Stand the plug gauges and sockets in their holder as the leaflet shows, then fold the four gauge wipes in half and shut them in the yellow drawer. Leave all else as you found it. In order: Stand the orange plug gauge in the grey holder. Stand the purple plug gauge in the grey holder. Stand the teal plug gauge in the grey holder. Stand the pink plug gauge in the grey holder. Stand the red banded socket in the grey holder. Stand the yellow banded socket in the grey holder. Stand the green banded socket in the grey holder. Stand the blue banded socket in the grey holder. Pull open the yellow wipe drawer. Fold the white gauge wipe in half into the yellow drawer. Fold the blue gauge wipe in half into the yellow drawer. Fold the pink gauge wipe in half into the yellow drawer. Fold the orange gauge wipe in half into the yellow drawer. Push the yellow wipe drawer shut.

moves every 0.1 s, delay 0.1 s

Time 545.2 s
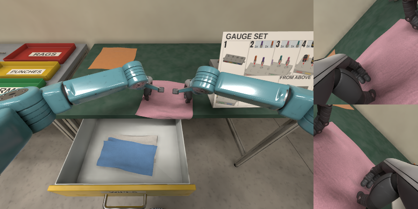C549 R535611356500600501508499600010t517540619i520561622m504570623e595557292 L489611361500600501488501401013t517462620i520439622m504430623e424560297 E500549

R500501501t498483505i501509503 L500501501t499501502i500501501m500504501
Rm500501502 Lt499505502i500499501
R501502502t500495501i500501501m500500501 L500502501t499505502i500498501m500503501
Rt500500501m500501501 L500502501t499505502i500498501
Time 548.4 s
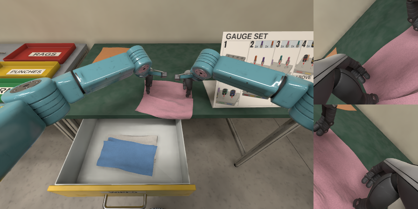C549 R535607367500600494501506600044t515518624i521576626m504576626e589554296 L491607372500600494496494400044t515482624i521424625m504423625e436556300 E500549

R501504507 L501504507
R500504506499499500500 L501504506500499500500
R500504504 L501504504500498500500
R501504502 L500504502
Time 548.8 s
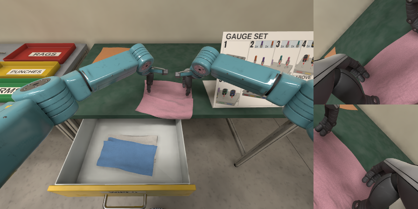C549 R535608370500600492499508600046t515516624i521577626m504577626e587554297 L491608375500600493497493400046t515484624i521423625m504422625e440556300 E500549

R501504500 L500504501500500500500
R500504500 L500504500
R500504500 L500504500
R500504500 L500504500
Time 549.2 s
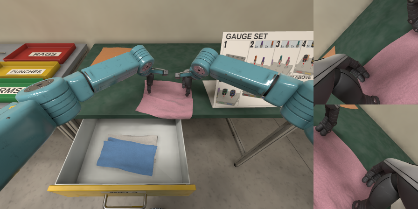C549 R535610370500600492499508600046t515516624i521577626m504577626e587555296 L491610375500600493497493400046t515484624i521423625m504422625e440556300 E500549

R500503500 L500503500
R500503500
hold
Rm500501500
Li500499501
Lm500500501
L500503500
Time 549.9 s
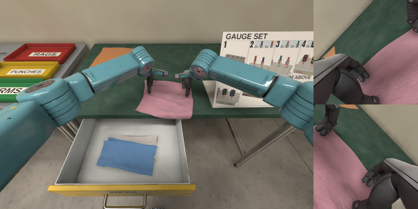C549 R535610370500600493499507600046t515516624i521577625m504577625e587556297 L491610375500600494497494400046t515484624i521424626m504423625e440557300 E500549

R500503501i501501500
R500503503e498497501 L500504502i501498500
R500503505m501502501 L500504503
R500503506 L499504504
R500503507i500503500 L499503505i501496500m501497501
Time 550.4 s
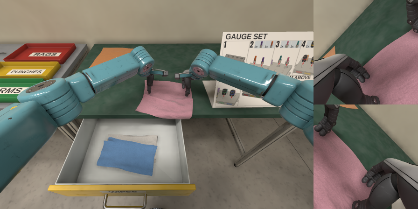C549 R535611372500600493499507600044t515516624i521575625m504575625e586555298 L491611376500600494498494400044t515484624i521425625m504425625e441557301 E500549

R500503508i500504500m500504501 L499503505
R500503508i500505500 L499503505i500494500
R500503508i500505501m499506501 L499503505m500495501
R500503508i500505501 L499503506i500495500m499494501
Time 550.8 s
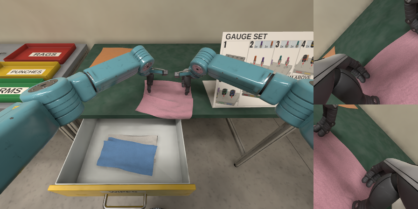C549 R535611374500600493499507600044t515516624i521576625m505575625e583555298 L491611377500600493497493400045t515484624i522424625m505425625e443556301 E500549

R500503507m499506501 L499503506
R501503507i500506501 L499503506m499494501
R501503508m500506502 L499503505i499497501
R501503509i500508501 L499503505m500494501
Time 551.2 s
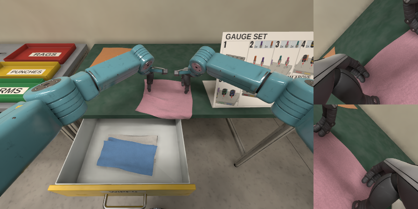C549 R535611376500600493499507600044t515516624i521574625m504576625e581555299 L491611379500600493497493400047t515484624i522422625m504424625e445556301 E500549

R500503509 L499503506m500494501
R500503508i500507500 L498504506
R500503509 L498504506
R500503508m500506501 L498504505m500497501
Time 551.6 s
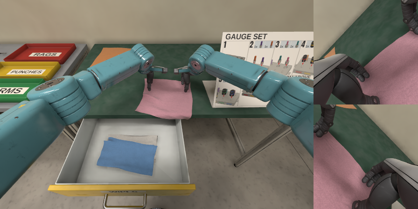C549 R535611379500600493499507600046t515516624i521576625m504577625e578554300 L491610381500600493497493400047t515484624i521423626m504421625e447555301 E500549

R500503509i501508500 L498504505
R501503508 L498504506i501496500e508494500
R501503508 L498504506e509493500
R500504508i500504501 L498503506e509495500
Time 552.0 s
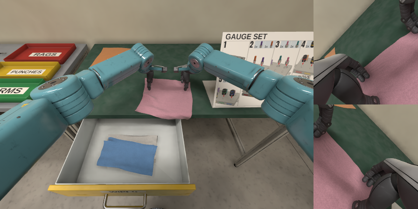C549 R535611382500600493499507600048t515516624i521580625m504577625e575554301 L491611383500600493497493400046t515484624i521423625m504422625e450553301 E500549

R500504508i500502501m500506501 L499503505i500496500m499496501e509498499
R500504508i500502500 L499504505e511499499
R500504508i500503500 L499504505e511498499
R500504508m500504501 L498503506e513498498
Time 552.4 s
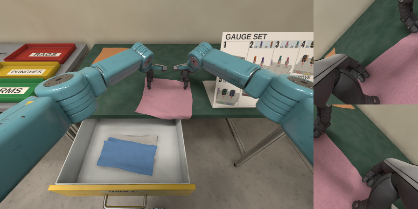C549 R535611384500600493499507600047t515516624i521578625m504579625e572554301 L491611384500600493497493400046t515484624i521423625m504423625e454552301 E500549

R500503508 L498503506e516498497
R500503507m500501501 L498503505e519497497
R500503507i500501500 L498504504m500495501e519497496
R500503506 Le516497496
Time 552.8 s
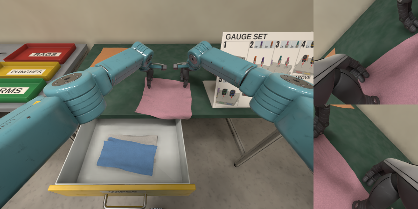C549 R535611387500600493499507600048t515516624i521579625m504578626e568553302 L490611386500600493497493400047t515484624i521422625m504423625e461551299 E500549

R500503504 L498504501
Ri500500501m500503500 Li500497501
hold
Lm500495501
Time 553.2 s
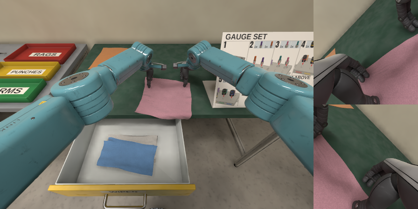C549 R535611388500600493499507600047t515516624i521578626m504578626e566553302 L490611386500600493497493400047t515484624i521423625m504423625e462550299 E500549

Ri500501500m500499500 Li500497500
R500501500i500501499m500498500 L498502500
R500497499 L498498500
R500494498 L499494499498500500500
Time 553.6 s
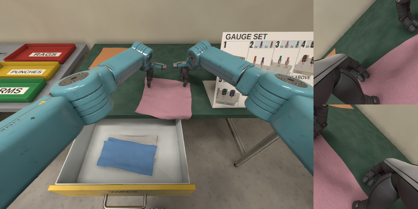C549 R535611388500600493499507600047t515516624i521578625m504578626e567553302 L490610386500600493497493400048t515484624i521422626m504421625e460550299 E500549

R500491497499500500500i500499500m500499500 L500491497i500501500
R501492489498500500500 L501492493498500500500i500502500m500503500
R501495480496500500500 L499496490496500500500
R502498474495500500500 L500498488495500500500m500504499
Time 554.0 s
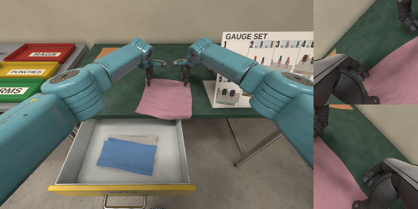C549 R535607384500600491499509600046t515516624i521577625m504577626e573552301 L490607384500600491497491400049t515484624i521422626m504420626e455550300 E500549

R503498471494500500500 L501498487495500500500i500501500
R502498471494500500500e524497495 L501498487495500500500
R501498471494500500500 L500498487494500500500
R502498472494500500500 L501498487494500500500e493496502
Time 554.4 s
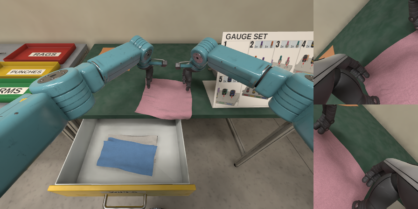C549 R536606372501599484499516599046t515516624i521577625m504577626e583551299 L491606378500599484497484401047t515484624i521422626m504423625e449550301 E500549

R502497472494499500500 L501497487495500500500
R502499480 L500498490497500500500
R501500491498500500500
L500501500499500500500
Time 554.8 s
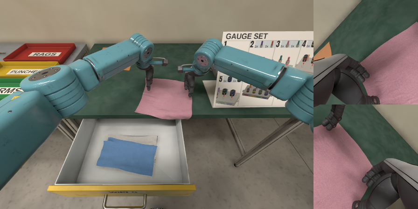C549 R537605363501598478499522598046t515516624i521577625m504577626e588551297 L491605374500598478498478402047t515484624i521423626m504423625e446549302 E500549

hold
hold
B502500500
L500500500 B512500500
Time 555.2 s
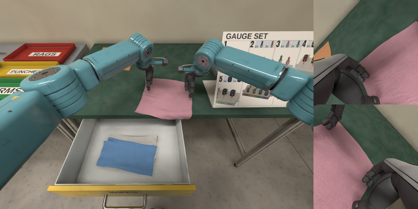C549 R537605362501597477499523597046t515516624i521577625m504577626e588551297 L491605374500597477498477403047t515484624i521423626m504423625e447549302 E500549

B527500500
B538500501
B538500501
B527500500
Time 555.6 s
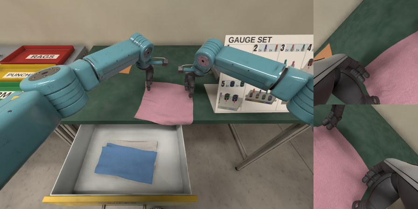C549 R537606362501597477499523597046t515516624i521577625m504577626e588551298 L491606373500597477498477403047t515484624i521423626m504423625e447549303 E500549

hold
hold
hold
hold
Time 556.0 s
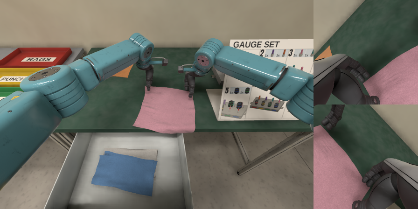C549 R537605363501597477499523597046t515516624i521577625m504577626e588551297 L491605374500597477497477403047t515484624i521423626m504423625e447549302 E500549

hold
hold
hold
hold
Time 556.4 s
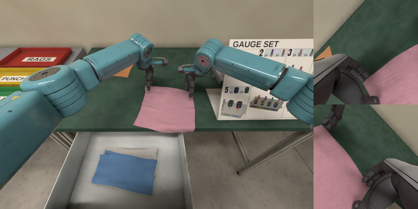C549 R537605362501597477499523597046t515516624i521577625m504577626e588551297 L491605374500597477497477403047t515484624i521423626m504423625e447549301 E500549

R500502499 L501502497
R500504498 L501504494
R499506497 L501506492
R499506497 L501506493
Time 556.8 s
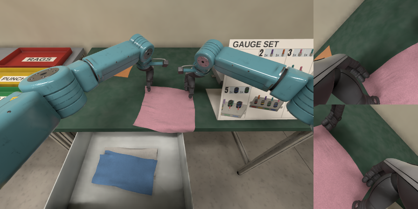C549 R537606362501597477499523597046t515516624i521577625m504577626e589552297 L491606372500597478498478403047t515484624i521423626m504423625e445550301 E500549

R500505498 L501505495
R500505500 L501505498
R500505500 L500505500
R500505500 L500505501
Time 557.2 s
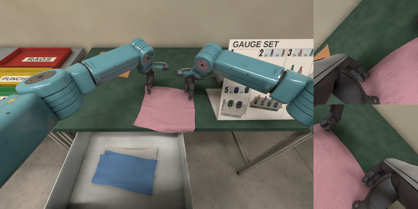C549 R537609361501597477499523597046t515516624i521577625m504577626e589553296 L491609370500597477498477403047t515484624i521423626m504423625e444552301 E500549

R500503502 L500503502
R500502503 L500502503
R500501505i500501500m500501500 L500502504
R500501505 L500502505i500498500
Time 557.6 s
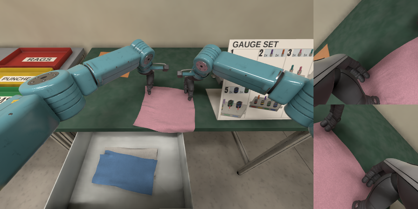C549 R537609362501597477499523597044t515516624i521575625m504575625e588553297 L491609371500597478497478403045t515484624i521425625m504423625e446552301 E500549

R500501506i500503500 L500501506i500496500
R500501506i500503501m500503500 L500501506i500495500m500498501
R500501506i500504501 L500501505501500500500i500494500
R500501505 L499501505i500494501
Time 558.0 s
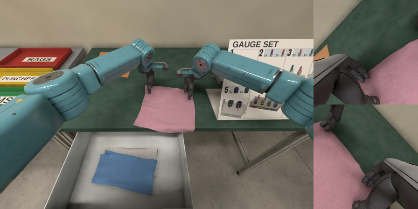C549 R537609364501597477499523597044t515516624i521574625m504576625e586553297 L492609373500597477497477403045t515484624i521425625m504424625e448551301 E500549

R500501505i501507501m500503501 L499501505
R500501505 L499501506i500495501
R500501506i501507500 L500502506m500498500
R500502506 L500502506
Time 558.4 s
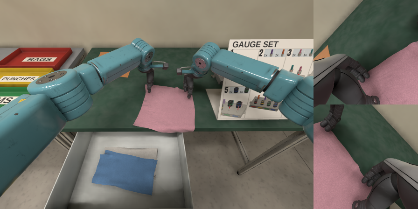C549 R537609366501597477499523597046t515516624i521576626m504578625e585553298 L491609375500598478497478402046t515484624i521424625m504423625e451551301 E500549

R500502506i500506500m500501500 L500502505
R500502506 L499502506i500493500m501498501
R500502506m500501500 L499502506
R501502505 L500502506501500501500i500492500
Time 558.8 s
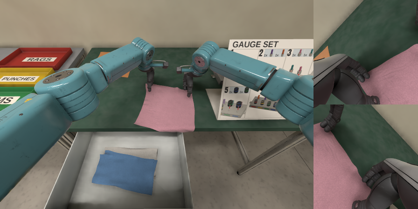C549 R537609368501597477499523597047t515516624i521578625m504578625e583553299 L491609377500598478497478402045t515484624i521424625m504423625e456550300 E500549

R501502506m500499500 L500502506
R500502505i500502500 L499502505m499497501
R500502503 Li501494501
R500501502 Lm499497500
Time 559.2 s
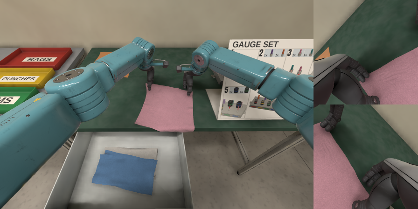C549 R537609370501597478499522597047t515516624i521578625m504578625e581553299 L491609379499598479497479402047t515484624i521422625m505423626e461548299 E500549

Ri500502500
L500502501m500497500
hold
hold
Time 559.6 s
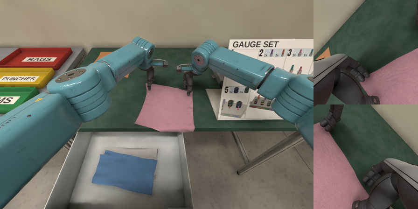C549 R537609370501597477499523597047t515516624i521578625m504578625e581553299 L491609379499598480497480402047t515484624i521423626m504421625e462548299 E500549

Ri500501501 Lm500499500
R500497499 L500498500
R500490497502500500500 L500491498500500500500i500495500m500500501
R502486492504500500500i500499500 L501487492501500500500m500501500
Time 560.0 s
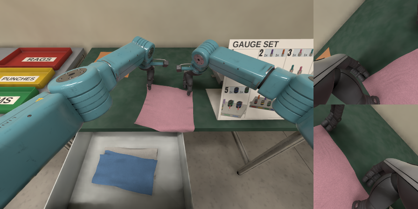C549 R536608369501598478499522598048t515516624i521579626m504578625e583552298 L491608379499598480497480402050t515484624i522418626m504420626e459548299 E500549

R504488483506500500500i500498499 L501490481502502499500i499504500m500502500
R506492476506500500500 L503494474502503499500
R507494473506500500500e531498486 L504495471502503500500i500504500e461502501
R507494472506500500500e529497485 L504495471502503500500
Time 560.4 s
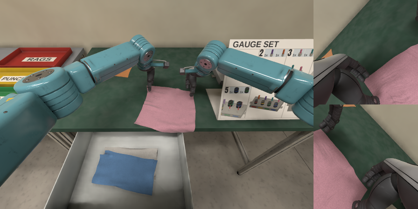C549 R539603361501599488499512599047t515516624i521577625m504578625e594551294 L493604369499599483494483402048t515484624i521421626m504422626e440550301 E500549

R508494472506500501500e528498484 L504495470501503500500
R506495476505500501500 L503496475501503499500
R503498487503500500500 L502498486
R501500496
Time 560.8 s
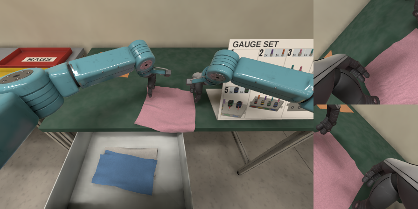C549 R541601352500600496499504600047t515516624i521577625m504578625e603551289 L494603360499599486491486401047t515484624i521422626m504422626e431551301 E500549

hold
R500500500
hold
hold
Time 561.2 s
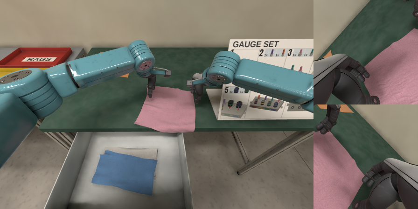C549 R541601352500600495499505600047t515516624i521577625m504578625e603551289 L494603360499599485491485402047t515484624i521422626m504422626e431551301 E500549

B497501500
B488503500
B474506500
B461509501
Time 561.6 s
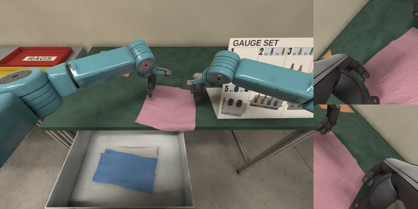C549 R541602351500600495499505600047t515516624i521577625m504578625e603551288 L494603360499599485491485402047t515484624i521422626m504422626e431551300 E500549

B451511501
B445512501
B445512501
B451511501
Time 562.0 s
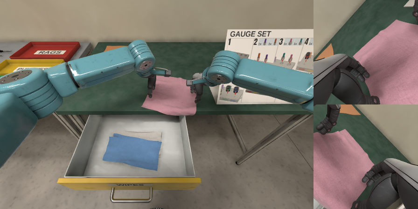C549 R541601352500600495499505600047t515516624i521577625m504578625e603551289 L494602360499599485491485402047t515484624i521422626m504422626e431551301 E500549

B460509500
B473506500
B488503500
hold
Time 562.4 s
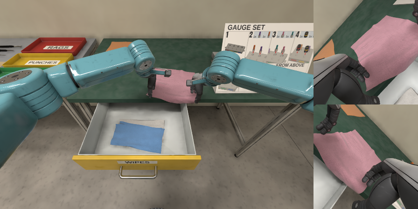C549 R541601352500600496499504600047t515516624i521577625m504578625e603551290 L494602360499599486491486401047t515484624i521422626m504422626e431551302 E500549

hold
hold
hold
hold
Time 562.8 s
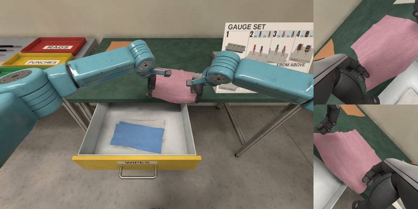C549 R541601352500600495499505600047t515516624i521577625m504578625e603551289 L494602360499599485491485402047t515484624i521422626m504422626e431551301 E500549

hold
L499504502501503500500
L498507503502506500500
L497510504502508500500
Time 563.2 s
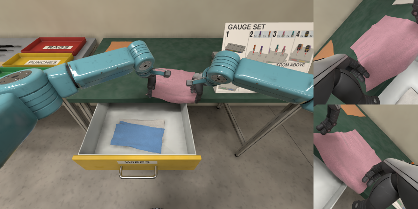C549 R541601352500600495499505600047t515516624i521577625m504578625e603551289 L493604361498599487487487402047t515484624i521422626m504422626e430552301 E500549

L498510504501507500500
L499508503501504500500
L500506502
L500505501500501500500
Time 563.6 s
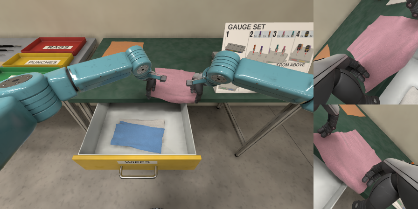C549 R541601352500600495499505600047t515516624i521577625m504578625e603551289 L493607362497599488480488403047t515484624i521422626m504422626e430553300 E500549

L500505500
L500505500
L500504500
L501504500
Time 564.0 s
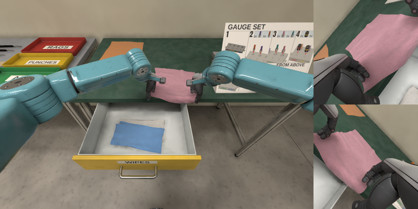C549 R541601352500600495499505600047t515516624i521577625m504578625e603551289 L493609362497599488479488403047t515484624i521422626m504422626e430554300 E500549

L500503500
L500502498
L499502497
L499502496i500501500
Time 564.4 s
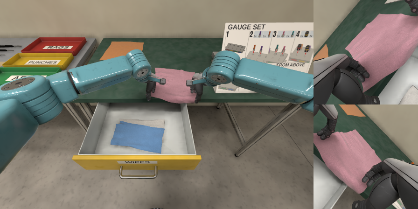C549 R541601352500600495499505600047t515516624i521577625m504578625e603551289 L493610362498599489479488403047t515484624i521421626m504422626e430555300 E500549

L499502495
L498503495
L498503495i500503499
L498502495i500504499m500501499
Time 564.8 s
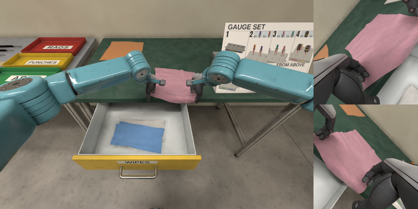C549 R541601352500600495499505600047t515516624i521577625m504578625e603551289 L492610360498599489479489403048t515484624i521421626m504422626e428555300 E500549

L498502495
L498502495i500501500
L498502495i500499501
L499501495
